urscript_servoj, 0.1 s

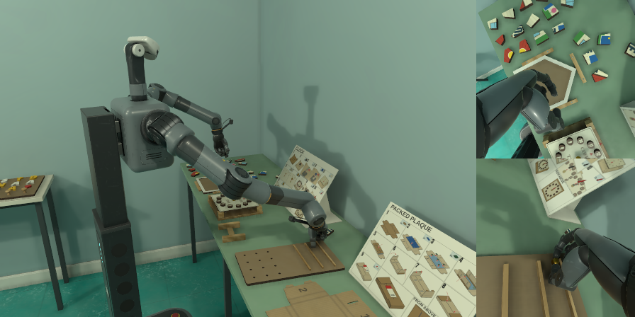R joints 31 49 -43 56 95 -37 -50, 613 -394 9, 1 0 -100, 82 57 1, 4, tips 17 31 107, 25 59 109, 6 44 75, -13 40 67. L joints 72 77 -94 90 103 -53 111, 601 355 191, 8 -70 -71, -8 -71 70, 14, tips 17 -25 107, 26 -68 109, 6 -44 74, -13 -40 67. Torso joints 789. Base. Camera -291 -1381 830, 46 83 -32, 87 -49 -2
servoj([0.5453, 0.8490, -0.7533, 0.9722, 1.6520, -0.6516, -0.8650]) # right
rq_move(245) # right
set_thumb([0.017, 0.031, 0.107]) # right
set_index([0.025, 0.059, 0.109]) # right
set_middle([0.006, 0.044, 0.075]) # right
set_ring([-0.013, 0.040, 0.067]) # right
servoj([1.2549, 1.3461, -1.6491, 1.5642, 1.7915, -0.9191, 1.9401]) # left
rq_move(217) # left
set_thumb([0.017, -0.025, 0.107]) # left
set_index([0.026, -0.068, 0.109]) # left
set_middle([0.006, -0.044, 0.074]) # left
set_ring([-0.013, -0.040, 0.067]) # left
set_torso([0.789])
set_base([0.000, 0.000, 0.0000])

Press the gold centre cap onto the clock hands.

servoj([0.5490, 0.8414, -0.7535, 0.9583, 1.6540, -0.6542, -0.8737]) # right
rq_move(255) # right
set_thumb([0.017, 0.033, 0.108]) # right
set_index([0.025, 0.055, 0.109]) # right
set_middle([0.006, 0.044, 0.074]) # right
set_ring([-0.013, 0.041, 0.066]) # right
servoj([1.2554, 1.3429, -1.6488, 1.5607, 1.7919, -0.9207, 1.9401]) # left
rq_move(218) # left
set_index([0.026, -0.067, 0.109]) # left
